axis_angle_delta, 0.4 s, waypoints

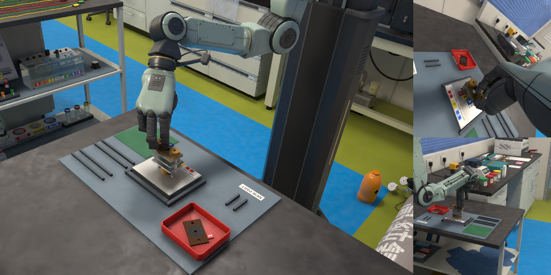R 579 -13 113, -1 0 -100, 81 59 -1, 13, tips 19 38 148, 31 67 150, 8 73 151, -13 50 68. Base. Camera 1066 584 641, -61 -56 -56, -71 70 8

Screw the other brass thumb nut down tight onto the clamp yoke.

position: 0.1 -0.2 0.0; rotation: -0.01 -0.02 -1.00 29.6; gripper: 0.0; thumb: 0.3 1.6 -0.5; index: -0.2 -0.7 -0.2; middle: 0.0 -1.4 -0.6; ring: 0.0 0.0 -0.1
base: 0.0 0.0 0.0
